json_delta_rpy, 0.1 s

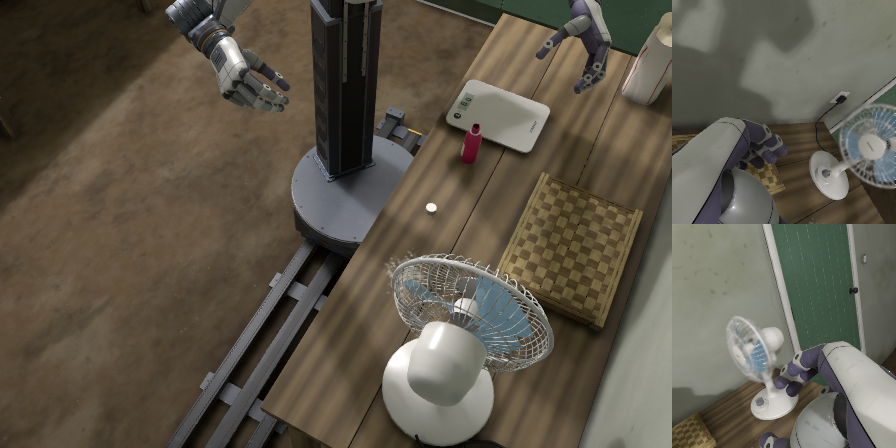R 356 -359 370, 54 66 -53, 84 -46 29, 44, tips 15 18 124, 24 77 125, 6 78 125, -10 40 66, -22 39 59. L 515 132 366, 26 -88 -40, -91 -36 20, 75, tips 15 -2 125, 21 -92 126, 4 -92 125, -12 -93 122, -27 -94 107. Base. Camera 1139 -620 1199, -50 23 -84, 43 90 0

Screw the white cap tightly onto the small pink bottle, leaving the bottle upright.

{"right": {"position": {"x": 6.7, "y": 11.9, "z": -10.6}, "rotation": {"roll": -2.9, "pitch": -0.5, "yaw": 2.6}, "grip": 0.52}, "left": {"position": {"x": -5.9, "y": 2.6, "z": -9.8}, "rotation": {"roll": -0.3, "pitch": -0.5, "yaw": -0.1}}}
